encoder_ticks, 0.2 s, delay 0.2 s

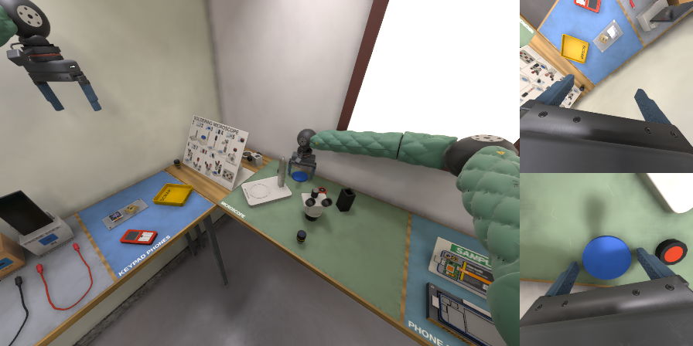R joints 90 38 -103 87 -90 76 -114, 874 -205 17, 0 0 -100, 29 96 0, 104. L joints 141 69 -125 95 108 -101 23, 703 579 415, 0 0 -100, 0 100 0, 110. Torso joints 647. Base. Head 0 37. Camera 150 4 579, 79 1 -61, 1 -100 0
3070,2484,876,3041,1029,2917,747,104,3652,2829,627,3134,3275,894,2311,110,647,0,0,2048,2053,2467

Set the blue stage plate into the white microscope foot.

3070,2486,875,3044,1024,2914,750,79,3652,2829,627,3134,3275,894,2311,110,647,0,0,2048,2055,2467
